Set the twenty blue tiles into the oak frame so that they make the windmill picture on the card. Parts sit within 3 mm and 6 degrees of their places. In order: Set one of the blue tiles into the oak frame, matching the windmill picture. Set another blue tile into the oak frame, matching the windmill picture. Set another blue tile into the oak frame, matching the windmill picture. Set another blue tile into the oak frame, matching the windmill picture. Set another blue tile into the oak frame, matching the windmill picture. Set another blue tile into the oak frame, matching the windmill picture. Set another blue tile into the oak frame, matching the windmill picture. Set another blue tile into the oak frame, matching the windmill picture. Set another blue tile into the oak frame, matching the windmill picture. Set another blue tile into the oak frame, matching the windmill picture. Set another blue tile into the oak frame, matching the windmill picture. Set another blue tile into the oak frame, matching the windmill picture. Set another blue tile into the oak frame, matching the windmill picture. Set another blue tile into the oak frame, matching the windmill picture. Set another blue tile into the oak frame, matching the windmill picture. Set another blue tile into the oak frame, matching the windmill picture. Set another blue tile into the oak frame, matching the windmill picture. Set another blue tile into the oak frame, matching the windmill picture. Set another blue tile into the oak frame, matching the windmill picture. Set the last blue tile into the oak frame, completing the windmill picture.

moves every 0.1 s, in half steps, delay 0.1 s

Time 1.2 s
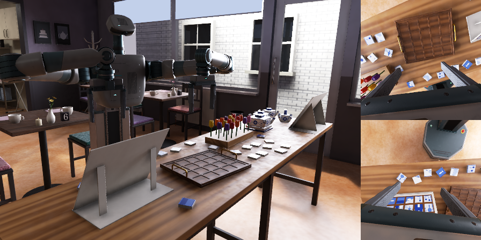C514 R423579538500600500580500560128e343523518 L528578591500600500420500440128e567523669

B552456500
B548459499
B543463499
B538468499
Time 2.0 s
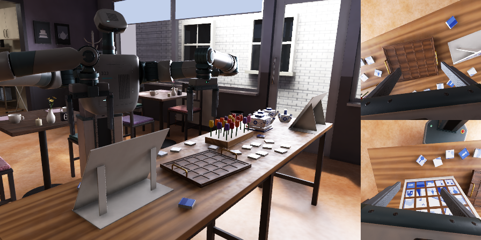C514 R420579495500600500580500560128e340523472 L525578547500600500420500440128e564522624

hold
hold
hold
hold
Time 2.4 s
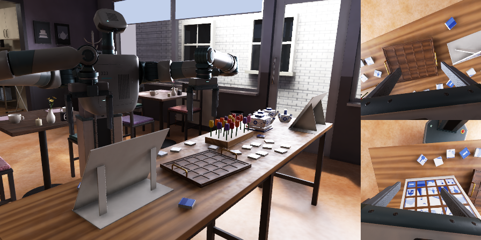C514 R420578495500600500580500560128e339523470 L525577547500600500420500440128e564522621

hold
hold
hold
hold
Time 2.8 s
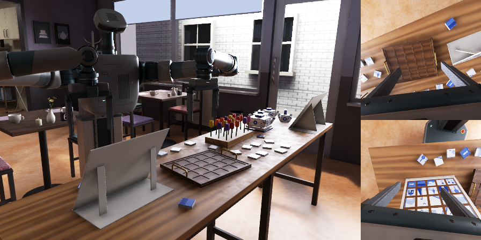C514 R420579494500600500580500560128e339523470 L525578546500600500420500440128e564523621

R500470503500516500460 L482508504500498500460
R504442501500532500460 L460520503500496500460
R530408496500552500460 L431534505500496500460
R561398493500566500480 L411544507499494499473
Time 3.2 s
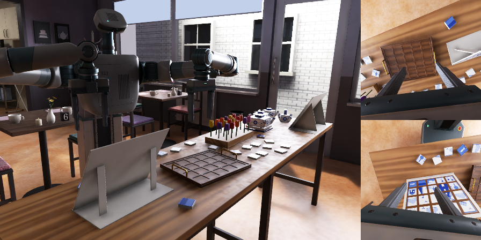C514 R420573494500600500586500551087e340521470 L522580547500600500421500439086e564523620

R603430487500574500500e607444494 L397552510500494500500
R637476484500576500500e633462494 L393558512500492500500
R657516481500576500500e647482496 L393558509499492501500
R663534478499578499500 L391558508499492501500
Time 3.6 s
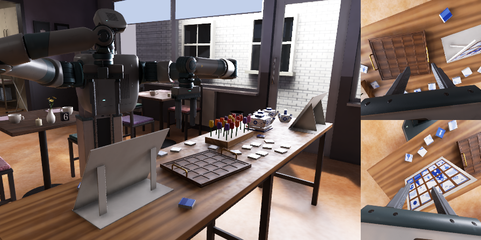C514 R438563492500600501599500511068e354512469 L505589548501600500423501436068e562526612

R664538477499578499500 L390556509499492501500
R663540478499578499500 L390556509501492501500
R664538479497578497500 L391556510
R664540479496578499500 L391556510500494503500
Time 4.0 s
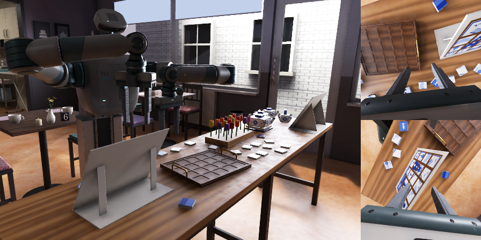C514 R465569487499600501594502466068e380512470 L487599549501600500426501432068e557532599

R664540479496578499500 L391558510499492501500
R661546479497576497500 L393558509499492501500
R646566481497576497500 L393560509500492500500
R622596482497576497500 L393560509499494501500
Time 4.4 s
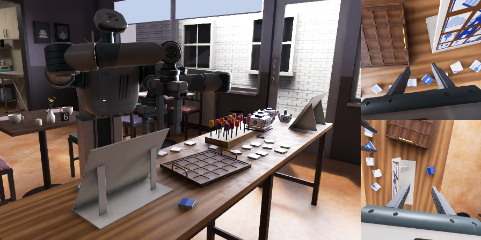C514 R493576484499600501569502428068e406514477 L469609551501600500429500429068e548539584

R581628487497578497500 L393562509499492501500e426554424
R542652491497578497500 L393562509499492501500
R514666497497578497500 L394564508500492500500
R501672499497576497500 L394564508500494500500
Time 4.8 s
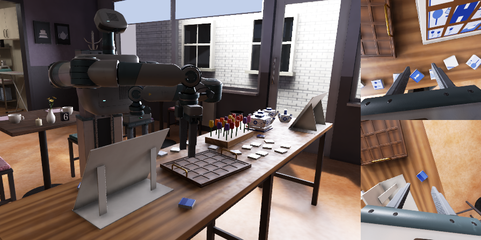C514 R507597482499600501530501405068e422524484 L451620552500600500433500426068e535548570

R497672500497576497500e509596506 L398568509500494500500
R499666501499576499500e514592514 L407570509499492501500
R499638501499566499500 L426564506
R499604504499550499500 L451552504499494501500
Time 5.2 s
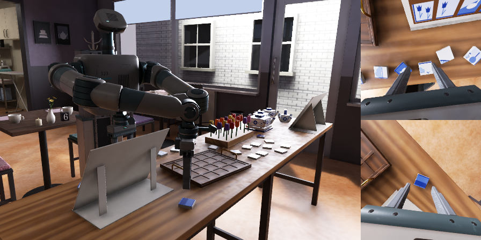C514 R507626481499600501485500401068e423540485 L434631553501600500436501423068e519560560

R500558503499530499500 L473532504
hold
hold
R499500501
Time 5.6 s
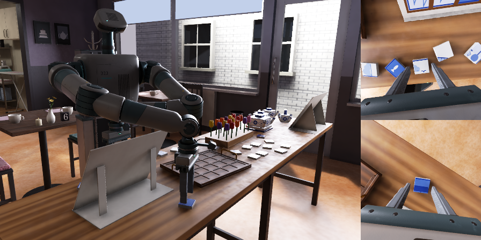C514 R507637481500600500468500405068e424548486 L429637553501600500437500422068e513566558

hold
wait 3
R499496504
R497494506
hold
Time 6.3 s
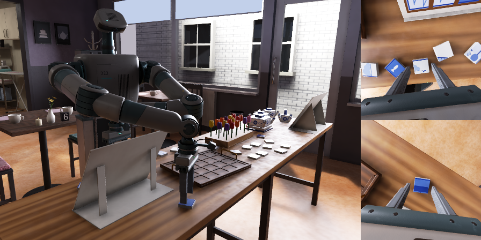C514 R507637481500600500468500405068e424548486 L429637553500600500437500422068e513566558

R497496503
hold
L500498503
hold
L500508503
L499530501
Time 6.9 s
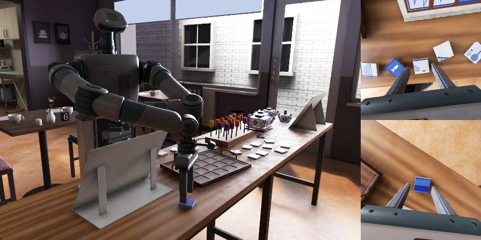C514 R507637482500600500468500405068e424548486 L429637554500600500437500422068e513566558

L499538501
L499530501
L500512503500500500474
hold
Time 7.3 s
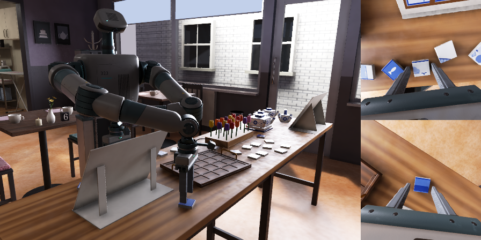C514 R507637482500600500468500405068e424548486 L429642554500600500437500422067e513570559

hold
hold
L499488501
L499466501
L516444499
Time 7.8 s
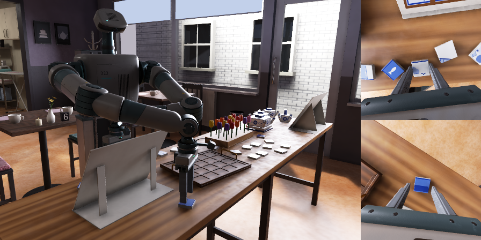C514 R507637482500600500468500405068e424548486 L429642554500600500437500422051e513570559

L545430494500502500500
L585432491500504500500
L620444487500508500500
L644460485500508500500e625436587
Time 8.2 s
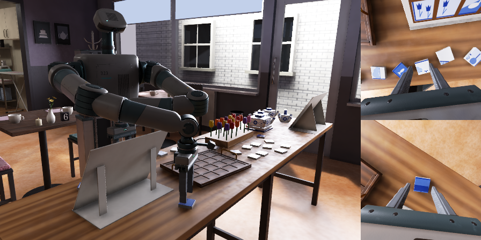C514 R506636482500600500468500405068e424548486 L438631552500600500436500423045e519562561

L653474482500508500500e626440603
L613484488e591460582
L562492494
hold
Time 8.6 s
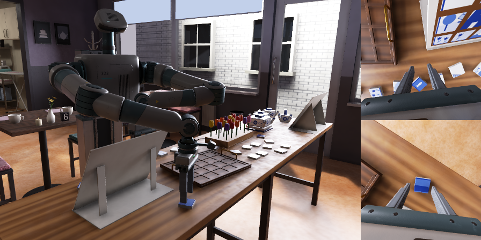C514 R507637482500600500468500405068e424548486 L461627550499600500433499426042e539552576

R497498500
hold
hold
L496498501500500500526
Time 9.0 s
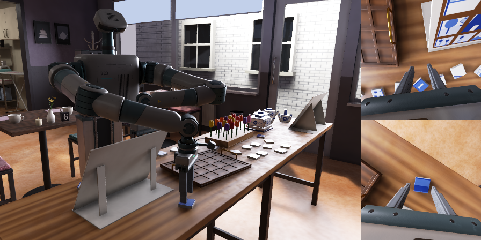C514 R507637482500600500468500405068e424548486 L462626549500600500433500426042e541552577

L480492503500496500500
L458488506500490500500
L421498512500486500500
L393516515500482500500
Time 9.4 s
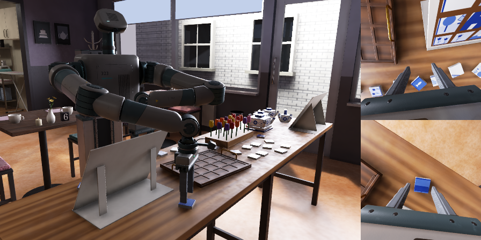C514 R507637482500600500468500405068e424548486 L458625550500600500435500424068e539552576

L377536516500480500500
L378550515500478500500
L404552515500482500500
L434548510500486500500
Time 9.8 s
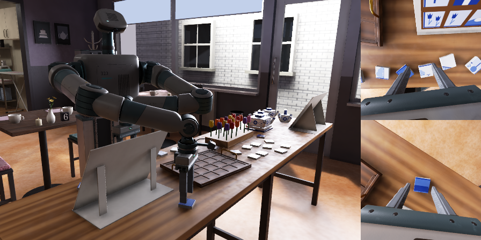C514 R507637482500600500468500405068e424548486 L438632552500600500445500417068e524560564

L466532506
hold
L496504501499498501500
hold
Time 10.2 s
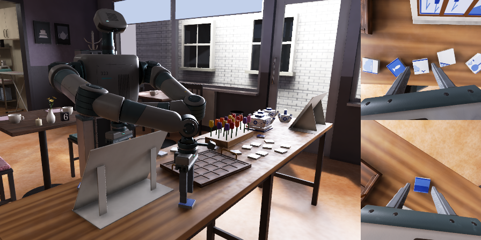C514 R507637482500600500468500405068e424548486 L432637553500600500449500414068e516567560

R499498501
hold
L500508503
L500530503
L500538503e500518508
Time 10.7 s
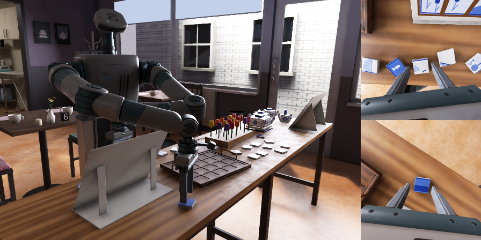C514 R507637482500600500468500405068e424548486 L432637553500600500449500414068e516568561

L500528503500502500500
L499510501500502500474
L499502501
hold
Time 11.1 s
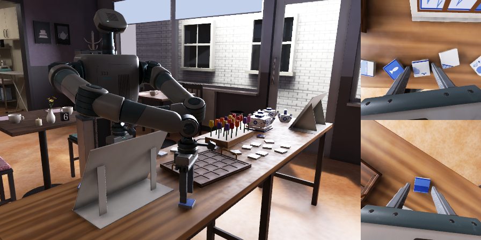C514 R507637481500600500468500405068e424548486 L432642553500600500449500414068e516570562

hold
hold
hold
hold
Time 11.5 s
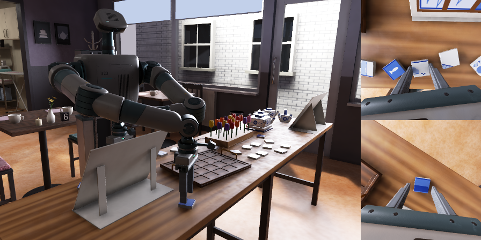C514 R507637481500600500468500405068e424548486 L432642553500600500448500414051e516570562

hold
L500486503
L499466501
L516444499
L542430494500504500500
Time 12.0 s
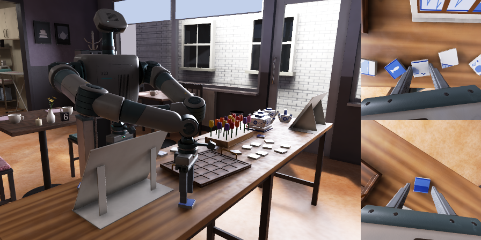C514 R507637481500600500468500405068e424548486 L432640553500600500449500414051e516569561

L582432491500508500500
L614444487500510500500
L639460485500512500500
L650472482500514500500
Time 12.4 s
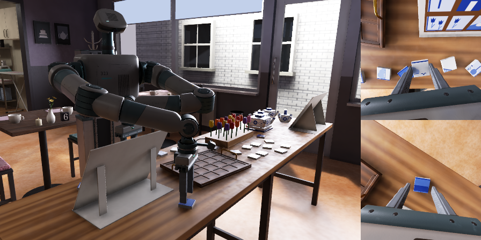C514 R507637481500600500468500405068e424548486 L446629551500600500445500417051e526560566

L654482481500514497500e608448607
L654488481500514497500e597452610
L654492481500514497500e585456610
L654496481500514500500
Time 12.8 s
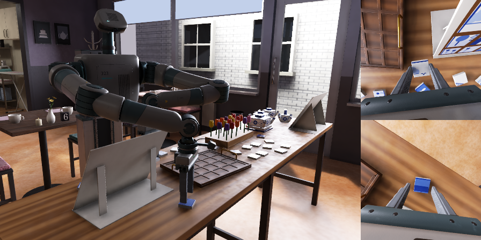C514 R507637482500600500468500405068e424548486 L472626548500600500438500421051e545551583

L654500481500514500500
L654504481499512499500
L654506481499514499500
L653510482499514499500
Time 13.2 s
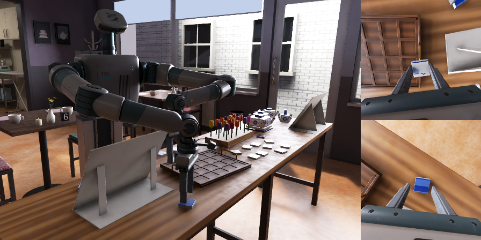C514 R507637482500600500468500405068e424548486 L499627544499600500432499427051e557546601

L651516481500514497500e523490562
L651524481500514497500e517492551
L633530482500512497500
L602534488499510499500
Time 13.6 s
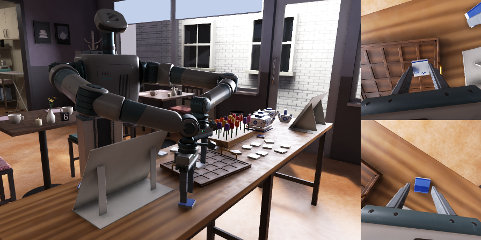C514 R507637482500600500468500405068e424548486 L525630541499600500426500433048e562544614

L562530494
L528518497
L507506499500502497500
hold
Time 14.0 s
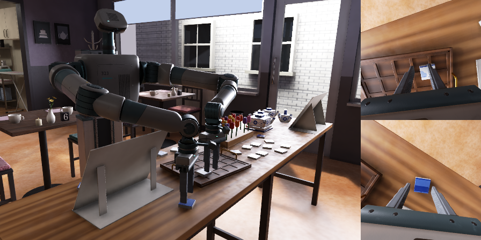C514 R507637482500600500468500405068e424548486 L536635539499600500424499435042e563546617

hold
L483490503500498500526
L467482504500496500500
L455484506500494500500
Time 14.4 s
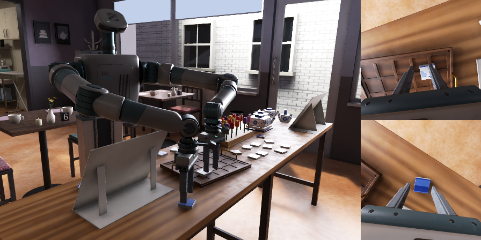C514 R507637482500600500468500405068e424548486 L535634540500600500424500435063e563546617

L453490504
L466498503
L482498502
hold
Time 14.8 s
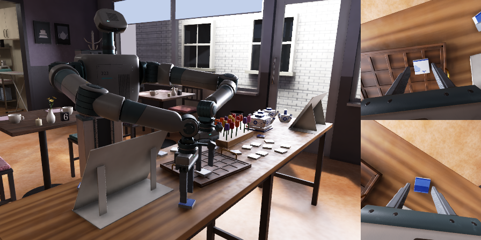C514 R507637482500600500468500405068e424548486 L528633540500600500425500433068e562546616

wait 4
R496498499 L497498500
hold
hold
hold
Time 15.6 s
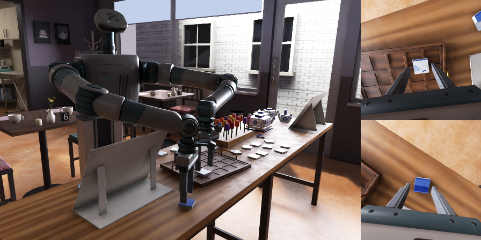C514 R507637481500600500468500405068e424548486 L528633540500600500425500433068e562546615

hold
L496518501
L496536501
L496538501
hold
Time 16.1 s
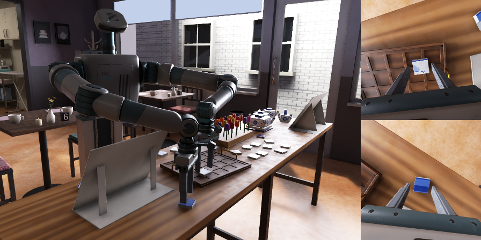C514 R507637481500600500468500405068e424548486 L528636540500600500425500433068e562547615

L497504500499498499500
L499498501
hold
hold
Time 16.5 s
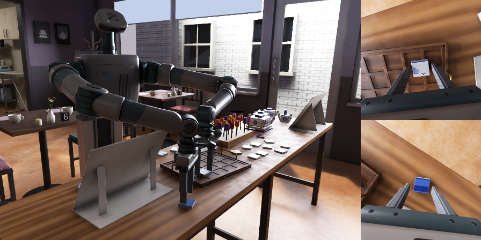C514 R507637481500600500468500405068e424548486 L528638540500600500426500433068e562549615

hold
L497498500500500500474
hold
hold
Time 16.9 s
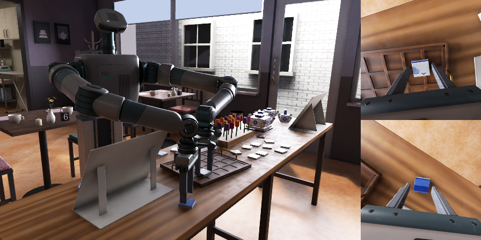C514 R507637481500600500468500405068e424548486 L528639540500600500426500433054e562549615

hold
L497486500
L497466500
L508456497500502500500
L528466494500504500500
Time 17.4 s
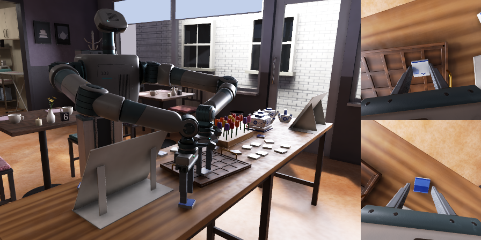C514 R507637481500600500468500405068e424548486 L528637540500600500426500433051e562548615

L540488494
L541506496500504500500e500498500
L528510497
L516506499499504499500
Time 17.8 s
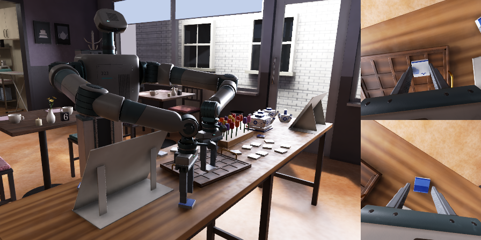C514 R507637481500600500468500405068e424548486 L533634539499600500425500434051e563546617

hold
hold
L497498500
hold
